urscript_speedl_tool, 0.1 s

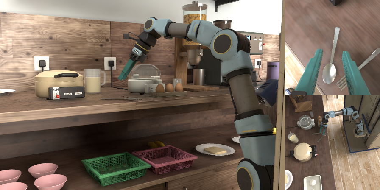R -85 53 1182, -55 82 12, 22 0 97, 37. Camera 534, 0 11 99, 100 0 0

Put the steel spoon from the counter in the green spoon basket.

speedl(in_tool([-0.054, 0.011, 0.148, -0.12, -0.01, 0.18]), a=5)
rq_move(138)
